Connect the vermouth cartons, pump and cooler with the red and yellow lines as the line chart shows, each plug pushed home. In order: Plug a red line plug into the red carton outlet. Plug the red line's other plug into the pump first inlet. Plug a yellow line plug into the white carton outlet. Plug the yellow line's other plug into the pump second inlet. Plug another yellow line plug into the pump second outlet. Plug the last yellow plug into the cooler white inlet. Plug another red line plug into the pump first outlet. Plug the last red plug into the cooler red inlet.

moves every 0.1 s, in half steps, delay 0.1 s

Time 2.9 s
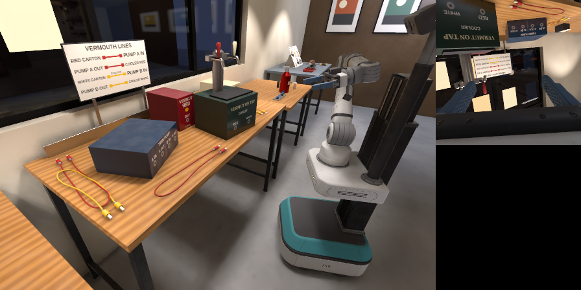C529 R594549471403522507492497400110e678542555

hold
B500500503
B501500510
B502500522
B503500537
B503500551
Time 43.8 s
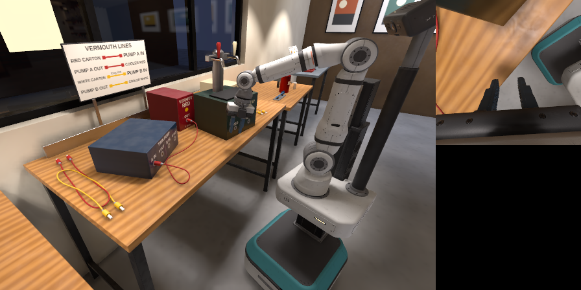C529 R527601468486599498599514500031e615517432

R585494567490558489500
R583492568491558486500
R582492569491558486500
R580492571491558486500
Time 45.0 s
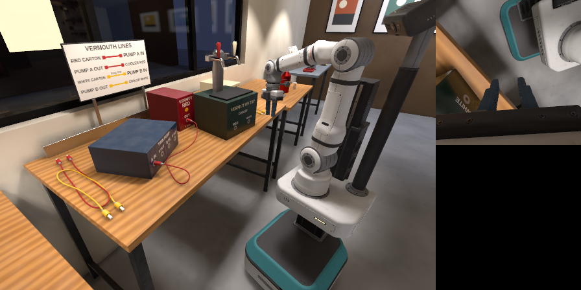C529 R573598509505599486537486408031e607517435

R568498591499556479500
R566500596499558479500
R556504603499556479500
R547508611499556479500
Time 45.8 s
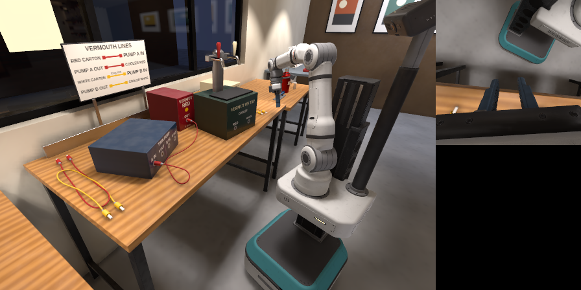C529 R590600551518596477459486410031e598525475

R459526606503544480500
R446530600504540482500
R437532592504536482500
R430534584505534483500
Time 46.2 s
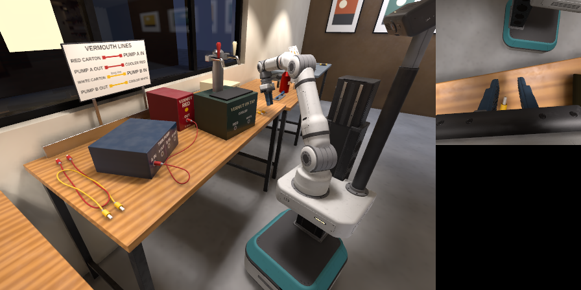C529 R580605571523593473433495426031e590540498

R431536575505530485500
R439536562504524488500
R456536543504516492500
R476538521
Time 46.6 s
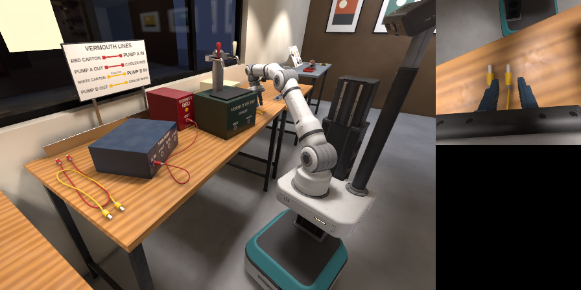C529 R568613584526592471421503439031e581557512

R494528506
R498516501500500500500
hold
hold
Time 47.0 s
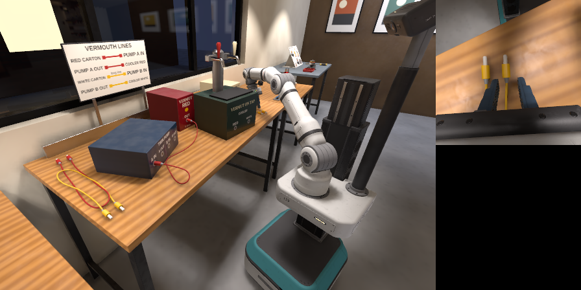C529 R567617584526592471421504439031e581559513

R500498500
R505500496
R514502491500504500500
R518502490
R511500494
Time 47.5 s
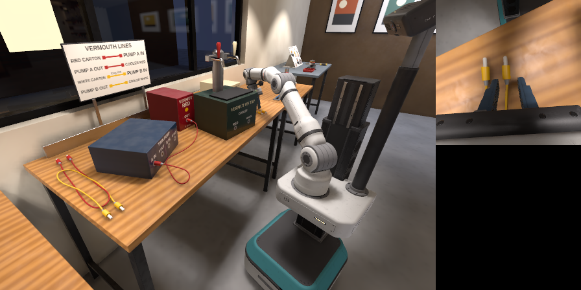C529 R568617583526592471420504440031e582557512

hold
hold
R501502497
R501508497
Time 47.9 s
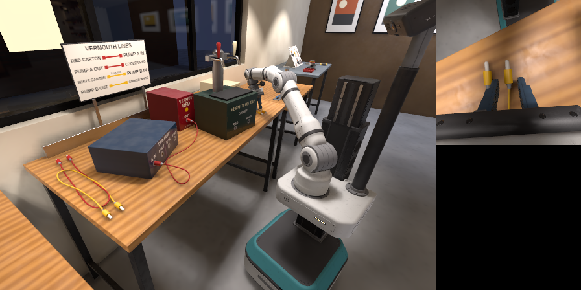C529 R569617583526592471420504441031e582556512

R502510495
R502510495
R502510495500502500500
R501512497
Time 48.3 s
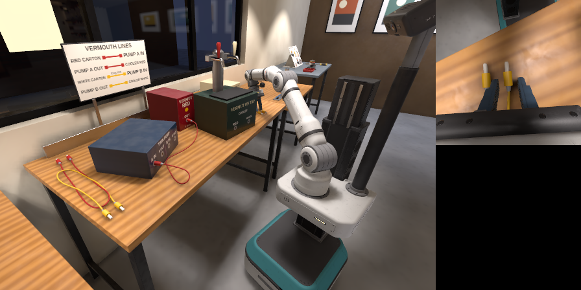C529 R570620582526592470419504441031e582555511

R503512497
R503510497
R503510497
R501508497
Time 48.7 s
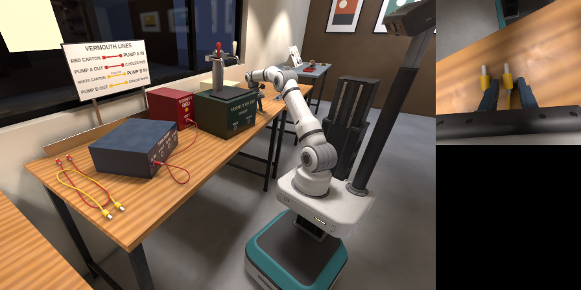C529 R570622581526592470419504441031e583555511

R501508497
R501506497
R501506497
R503506497
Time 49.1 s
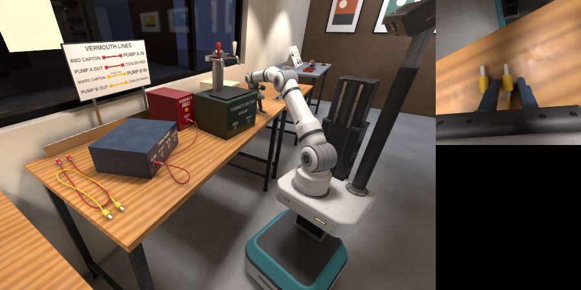C529 R571623581526592470419504441031e583555511

R503506497
R500500500
hold
hold
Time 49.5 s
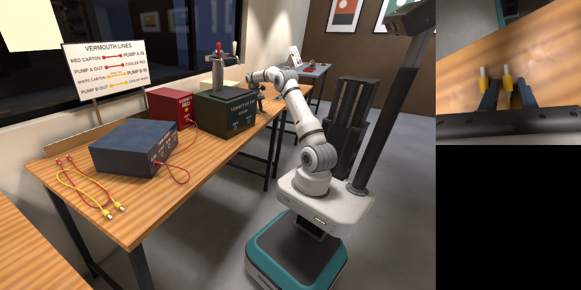C529 R571623581526592470419504441031e583555511

hold
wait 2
R500500500500500500470
hold
hold
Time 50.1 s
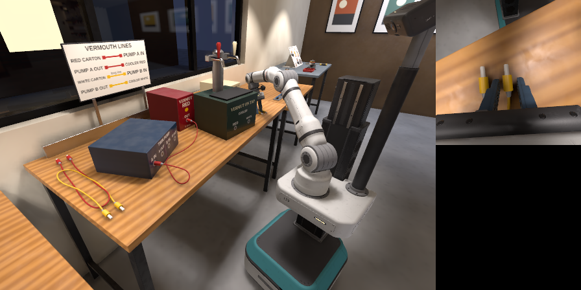C529 R571623581526592470419504441016e583555511

hold
hold
hold
R500496500
R500488500
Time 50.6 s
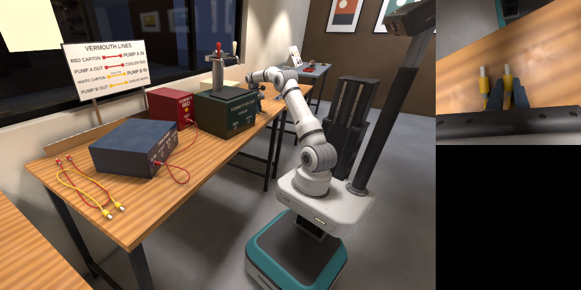C529 R571623581526592470419504441015e583555511

R498476501
R496460501
R497452503
R499466503
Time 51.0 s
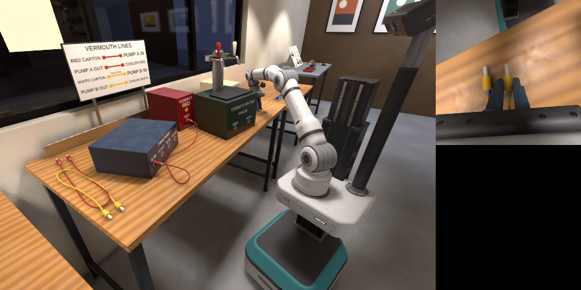C529 R570616581526592470419504441015e583554510

R500488500
hold
hold
R508480497
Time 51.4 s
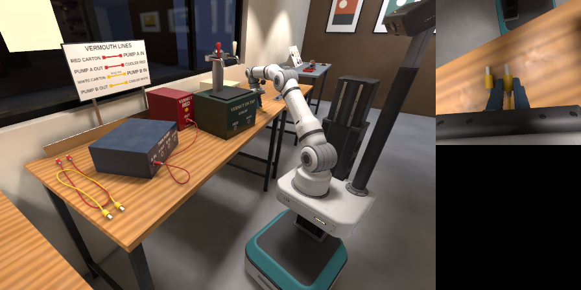C529 R570614581526592470419504441015e583554510

R514460493500498500500
R519456489499490504500
R517466488497480510500
R514474486495468517500
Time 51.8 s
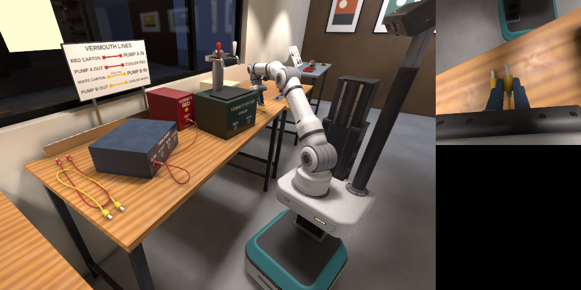C529 R574607579524593471425499434015e585550508

R510476486497458520500
R503480484497450522500
R497484484498446524500
R490488484498444524500
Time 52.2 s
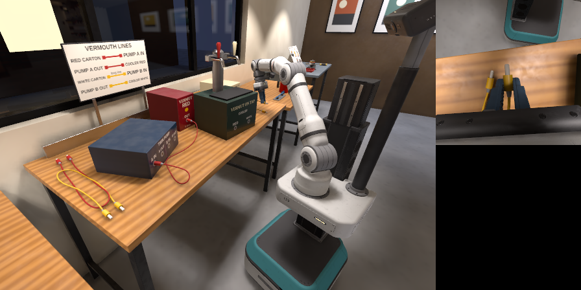C529 R574603576518596477454487412015e588543501

R488490485500444523500
R485494486499444522500
R483496489501444521500
R482498491503444520500
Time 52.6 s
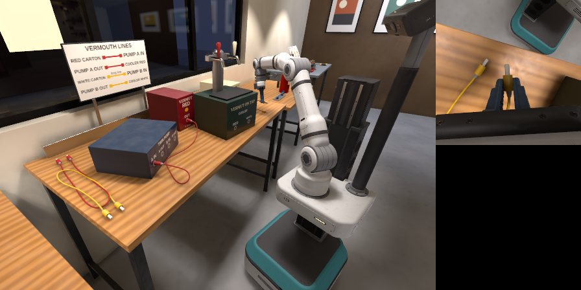C529 R572602574513597482489483402015e590538496

R480500492503444520500
R479500495504444518500
R480502497504444518500
R480504498506442517500
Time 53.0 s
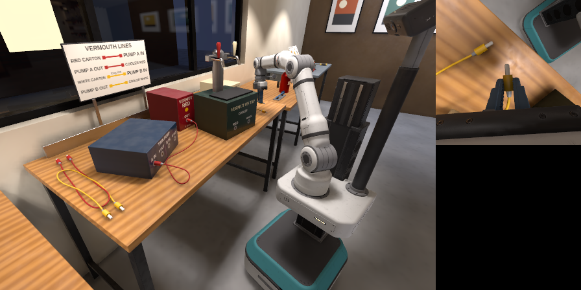C529 R567602572505599488535487407015e590535491

R481506500506442517500
R479506501508442516500
R481504500509442514500
R482506502511442513500
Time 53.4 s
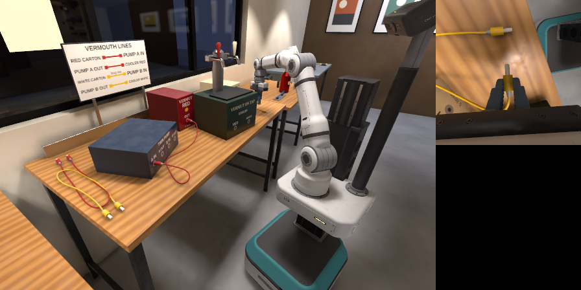C529 R563604573499600493566496425015e591533488

R480508505511442513500
R480508505512442511500
R482506502514444510500
R482506502514444510500
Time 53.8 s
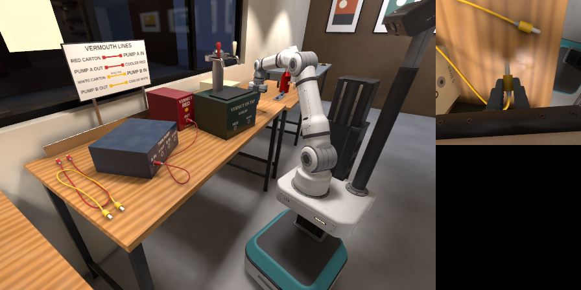C529 R559605574491600501592508463015e591532486

R482506504514442510500
R481508507515442507500
R481508507517442507500
R481508507519442506500
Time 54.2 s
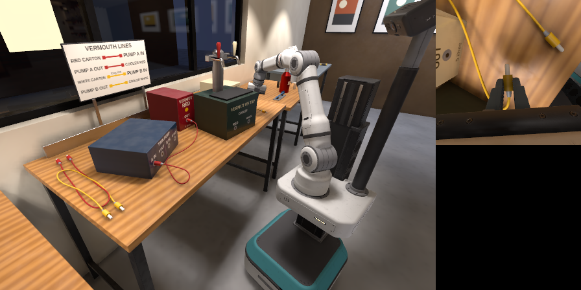C529 R556607575485599505599515499015e591531485

R481508507519444506500
R481508507519444506500
R479508507520444503500
R479508507522444503500
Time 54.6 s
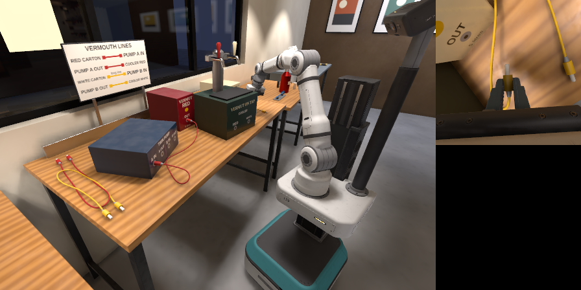C529 R551609576477597512588515544015e592530483

R477510508524444502500
R476510511523446500500
R476510511523448500500
R476510511521454499500
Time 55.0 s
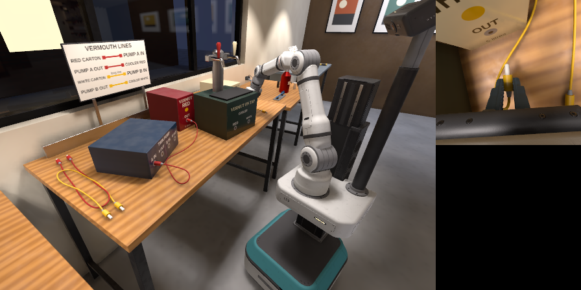C529 R547611578472594517568508573015e591530483

R479508512519462500500
R473506514513478500500
R472506516506490500500
R479504512
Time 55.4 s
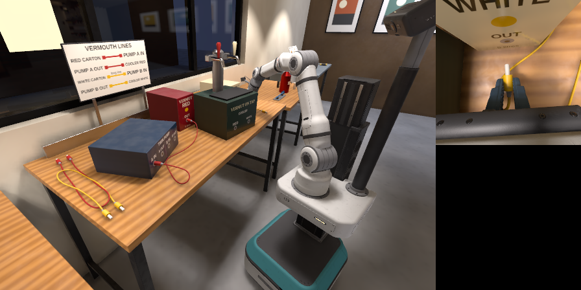C529 R541613581469593520554500584015e589531485

hold
hold
hold
hold
R497500503
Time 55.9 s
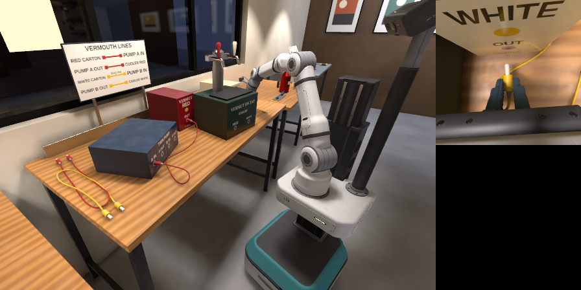C529 R541613581469593520554500584015e589532486

R494500506500498500500
R493500509
R493498509
R494498508
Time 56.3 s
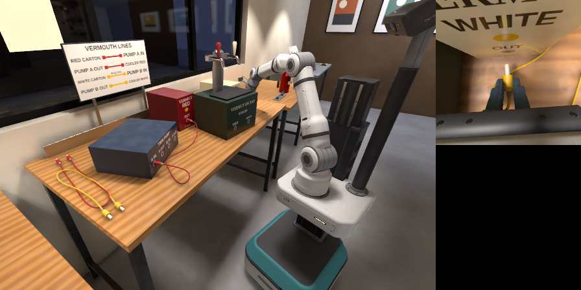C529 R539613583468593520553500585015e588533487

R493500509
R493500509501498502500
R492500507
R492498507
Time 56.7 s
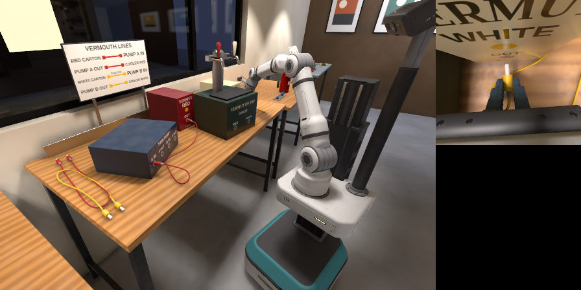C529 R538613585468593520552500585015e587534489

R491498505
R489500506
R489500506
R490500508
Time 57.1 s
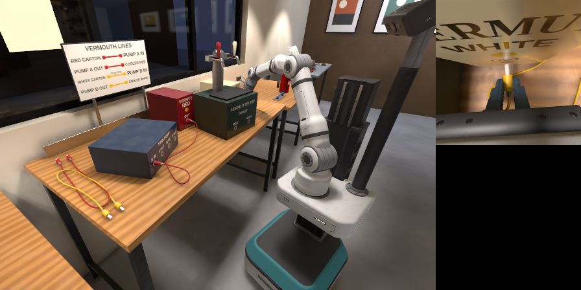C529 R536613586468593520552500585015e586535490

R492500507
R489500506
R487498507
R487498507
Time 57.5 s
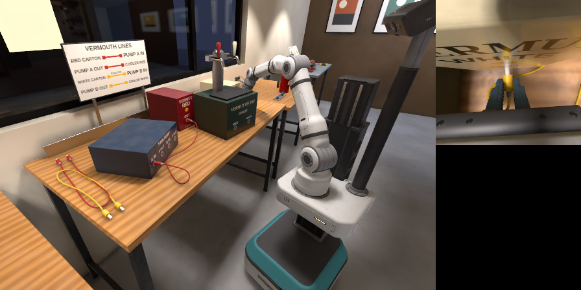C529 R534613587468593519552500585015e585536491

R486498509
R488498508
R487498507
R484498510
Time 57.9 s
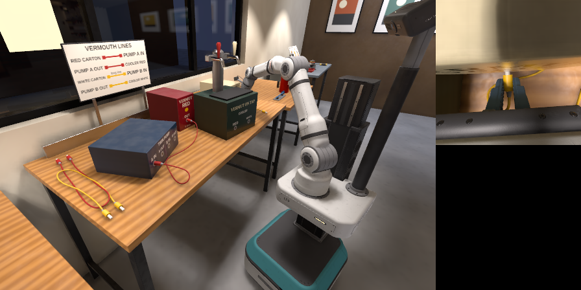C529 R533613588468593519552500585015e584537493

R482498510
R479498514
R477498514
hold
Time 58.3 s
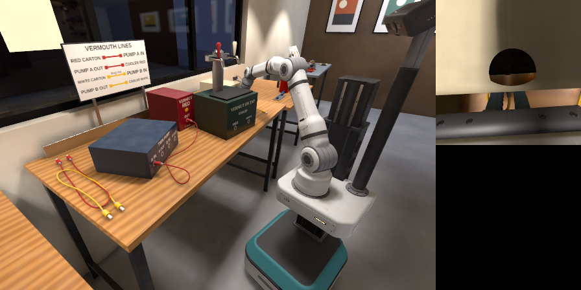C529 R532613589469593518552501585015e583539494

hold
R496500501503500501500
hold
hold
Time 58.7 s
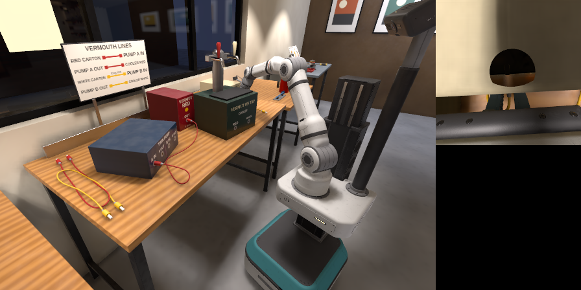C529 R532613589469593519553500585015e584538493

hold
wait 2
R500498500501500504500
R503498497
hold
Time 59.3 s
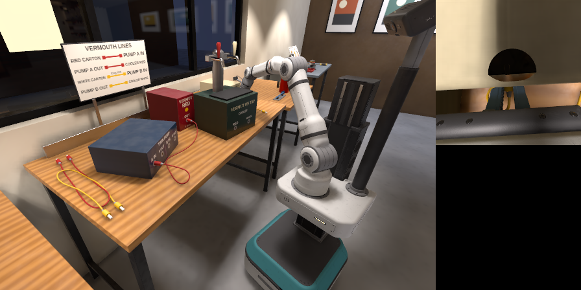C529 R532613588468593520553501585015e584538493

hold
R500498500500500500500
hold
hold
hold
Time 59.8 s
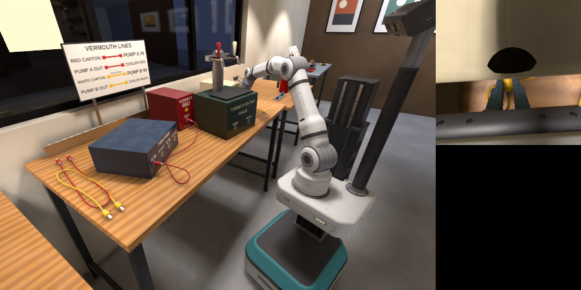C529 R532613588468593520553500585015e584538493

R500498500500500500516
hold
hold
hold
R501500497
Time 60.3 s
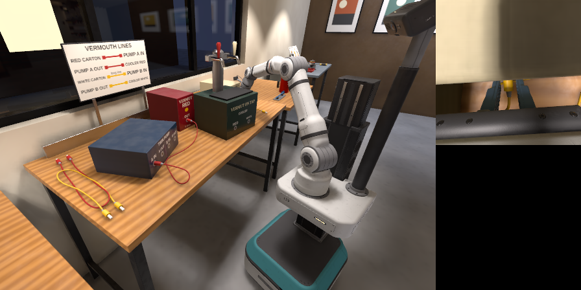C529 R532613589468593520553500585031e584538493

R509486495
R518466491
R525460491494512500500
R525468493487524500500
